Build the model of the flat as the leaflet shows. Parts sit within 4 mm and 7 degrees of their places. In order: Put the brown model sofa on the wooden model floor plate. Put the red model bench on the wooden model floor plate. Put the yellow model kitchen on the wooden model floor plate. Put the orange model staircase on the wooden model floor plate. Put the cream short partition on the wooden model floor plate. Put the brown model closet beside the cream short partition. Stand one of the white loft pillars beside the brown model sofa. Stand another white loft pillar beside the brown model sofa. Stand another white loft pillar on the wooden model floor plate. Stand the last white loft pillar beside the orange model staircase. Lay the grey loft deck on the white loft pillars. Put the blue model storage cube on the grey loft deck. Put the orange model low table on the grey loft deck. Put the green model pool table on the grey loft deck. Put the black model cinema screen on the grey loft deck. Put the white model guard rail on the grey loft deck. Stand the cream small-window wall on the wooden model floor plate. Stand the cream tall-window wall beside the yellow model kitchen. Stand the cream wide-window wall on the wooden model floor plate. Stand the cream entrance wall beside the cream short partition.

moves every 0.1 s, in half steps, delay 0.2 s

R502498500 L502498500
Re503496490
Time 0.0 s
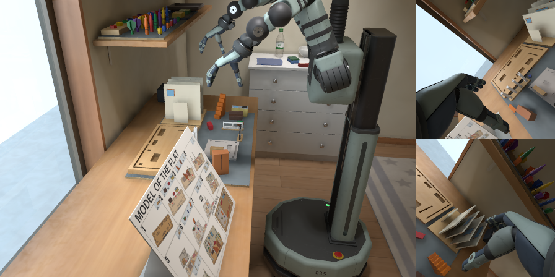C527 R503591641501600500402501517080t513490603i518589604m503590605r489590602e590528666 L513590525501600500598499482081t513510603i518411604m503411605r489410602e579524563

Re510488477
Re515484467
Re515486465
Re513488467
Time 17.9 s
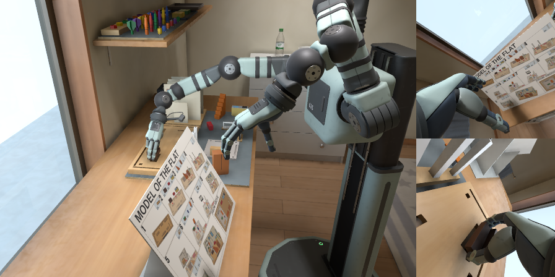C527 R446663539480598500488498401064t513502605i520578606m505578605r491537547e520590574 L520590414501600501599499511081t513510603i518411604m503411605r489410602e573524469

R510502496498496507500
R509500498
R506498498
hold
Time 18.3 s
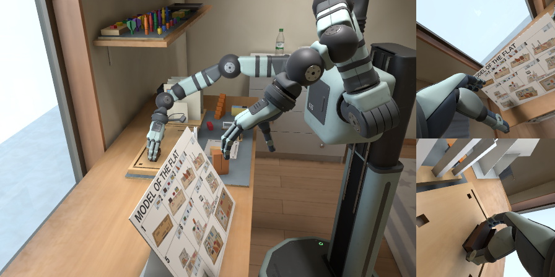C527 R447663539477597499490497401064t513502605i520578606m505578605r491537547e520588574 L520590414501600501599499511081t513510603i518411604m503411605r489410602e573524469

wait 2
R504500499498500501500
R506502500498502504500
R504504502
R503504500
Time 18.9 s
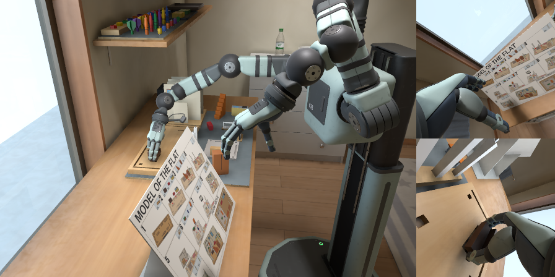C527 R447664538476597498490496401064t513502605i520578606m505578605r491537547e520587574 L520590414501600501599499511081t513510603i518411604m503411605r489410602e573524469

R503508500
R503508500
R504506499t499512500
hold
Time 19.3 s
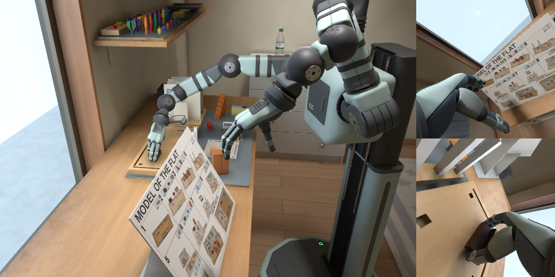C527 R447665539475597498489496401064t514502604i520578606m505578605r491537547e520589574 L520590414501600501599499511081t513510603i518411604m503411605r489410602e573524469

hold
hold
Rt500506501i500498500m500497500
Rt501500500i500499500m500499500
R503502500t500499500i500501500m500501500
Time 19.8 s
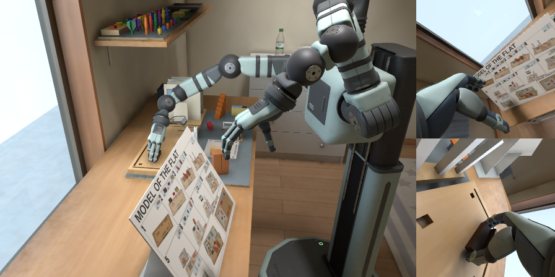C527 R447665539475597499489496401065t512500604i520578606m505578605r491537547e520588574 L520590413501600501599499511081t513510603i518411604m503411605r489410602e573524469

hold
Rt500499500i500502500m500502500
Ri500502500
Rt501495500i500505500m500505500
Rt501494500i500504500m500504500r500499504
Ri500501500
Rt502496500r500499504
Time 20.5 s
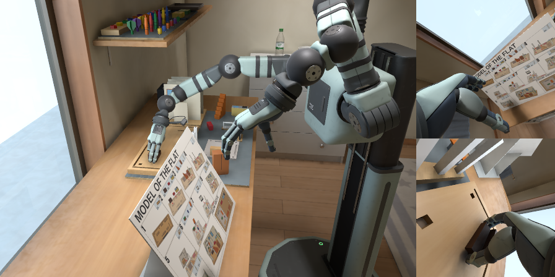C527 R447665538475597499489496401073t512497604i520583606m505582605r491537547e520589574 L520590413501600501599499511081t513510603i518411604m503411605r489410602e573524469

R504494502r500499504
R504484502r500499504
R503468500t501500500r500499503
R504458499t499502500
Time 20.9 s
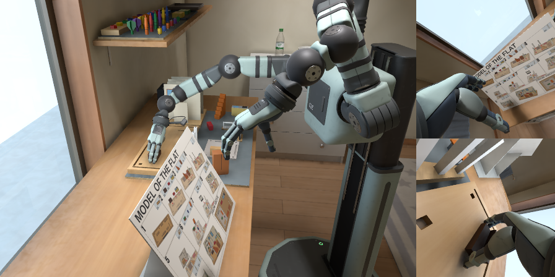C527 R447665539475597499489496401078t513492604i520583606m505583605r491535553e520587574 L520590413501600501599499511081t513510603i518411604m503411605r489410602e573524469

R508458506500504500500t499504501i500498500m500497500
R517470520502510499500t499507500i500494500m500493500
R527482537500518497500t500509500i500491500m500490500
R540490558498528494500t500510500i500490500m500489500
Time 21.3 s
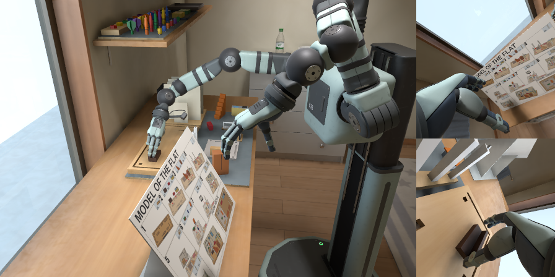C527 R448657540475597499487496401074t513495605i520582606m505582605r491534555e521578574 L520590413501600501599499511081t513510603i518411604m503411605r489410602e573524469

R551494575499534493500t500510500i500490500m500489500e524434537
R555498579499538493500t500510500i500490500m500489500e528440539
R559500581498540491500t500510500i500495500m500495500
R558502579498540491500t500503500i500496500m500496500
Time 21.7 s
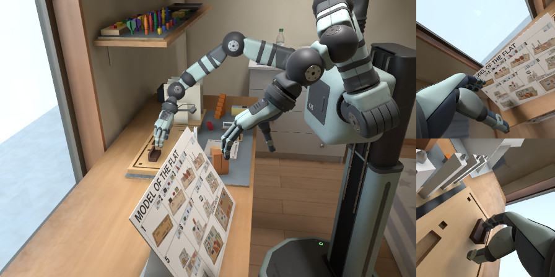C527 R457656553480598504466497406049t513507605i520569606m505568605r491534555e527563581 L520590414501600501599499511081t513510603i518411604m503411605r489410602e573524469

R557502581498540491500t500503500i500497500
R557502581496538493500t500500499
R558504582496538493500t500506499i500496499m500497499r500500499
R559504581496538493500t500502500i500500499m500500499r500500501
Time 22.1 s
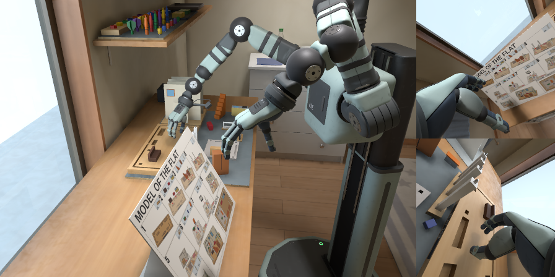C527 R469656571487599507439498421037t513514605i520563606m505563605r491534555e534555590 L520590414501600501599499511081t513510603i518411604m503411605r489410602e573524469

R557504578495536494500m500501500r500500501
R557506578495536494500
R559508581495538494500
R558508579493536495500
